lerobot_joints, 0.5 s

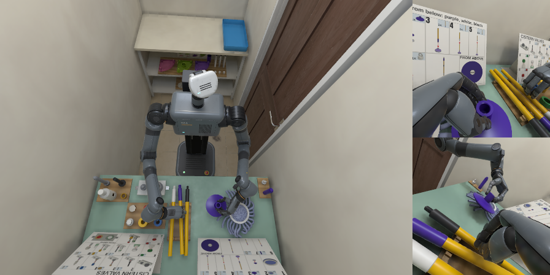R joints 27 19 -13 94 70 -92 -58, 553 -83 901, -1 17 -99, -3 98 17, 0, tips 13 48 120, 24 50 123, 6 57 125, -13 54 121. L joints 0 22 -3 120 56 -69 31, 525 151 936, -8 -75 -66, -100 6 5, 25, tips 15 -21 123, 25 -62 125, 6 -62 125, -13 -55 121. Torso joints 683. Base. Camera 616 6 2051, -44 5 -90, -1 100 6
{"right_j1.pos": 27.5, "right_j2.pos": 19.3, "right_j3.pos": -12.8, "right_j4.pos": 93.6, "right_j5.pos": 70.0, "right_j6.pos": -92.1, "right_j7.pos": -58.1, "right_grip.pos": 0, "right_thumb_x.pos": 13.3, "right_thumb_y.pos": 48.0, "right_thumb_z.pos": 119.9, "right_index_x.pos": 23.7, "right_index_y.pos": 49.7, "right_index_z.pos": 123.0, "right_middle_x.pos": 5.6, "right_middle_y.pos": 57.1, "right_middle_z.pos": 125.0, "right_ring_x.pos": -13.2, "right_ring_y.pos": 53.9, "right_ring_z.pos": 120.7, "left_j1.pos": -0.2, "left_j2.pos": 22.4, "left_j3.pos": -2.6, "left_j4.pos": 119.9, "left_j5.pos": 56.0, "left_j6.pos": -69.0, "left_j7.pos": 30.8, "left_grip.pos": 26, "left_thumb_x.pos": 14.6, "left_thumb_y.pos": -21.1, "left_thumb_z.pos": 123.0, "left_index_x.pos": 24.9, "left_index_y.pos": -62.2, "left_index_z.pos": 125.0, "left_middle_x.pos": 5.6, "left_middle_y.pos": -62.4, "left_middle_z.pos": 125.1, "left_ring_x.pos": -13.3, "left_ring_y.pos": -54.8, "left_ring_z.pos": 120.9, "t1.pos": 683.4, "forward.pos": 0.0, "left.pos": 0.0, "turn_left.pos": 0.0}

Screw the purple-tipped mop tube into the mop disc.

{"right_j1.pos": 27.9, "right_j2.pos": 19.4, "right_j3.pos": -12.9, "right_j4.pos": 93.1, "right_j5.pos": 70.8, "right_j6.pos": -92.8, "right_j7.pos": -59.1, "right_grip.pos": 15, "right_thumb_x.pos": 15.4, "right_thumb_y.pos": 29.3, "right_thumb_z.pos": 123.5, "right_index_x.pos": 24.7, "right_index_y.pos": 65.9, "right_index_z.pos": 126.4, "right_middle_x.pos": 5.6, "right_middle_y.pos": 64.9, "right_middle_z.pos": 125.3, "right_ring_x.pos": -14.0, "right_ring_y.pos": 63.1, "right_ring_z.pos": 121.0, "left_j1.pos": 1.6, "left_j2.pos": 23.2, "left_j3.pos": -0.7, "left_j4.pos": 117.5, "left_j5.pos": 55.7, "left_j6.pos": -68.4, "left_j7.pos": 31.1, "left_grip.pos": 10, "left_thumb_x.pos": 25.3, "left_thumb_y.pos": -75.5, "left_thumb_z.pos": 93.1, "left_index_x.pos": 21.8, "left_index_y.pos": -27.9, "left_index_z.pos": 106.8, "left_middle_x.pos": 5.6, "left_middle_y.pos": -43.2, "left_middle_z.pos": 115.2, "left_ring_x.pos": -13.5, "left_ring_y.pos": -55.3, "left_ring_z.pos": 120.8, "t1.pos": 683.5, "forward.pos": 0.1, "left.pos": 0.0, "turn_left.pos": 0.0}
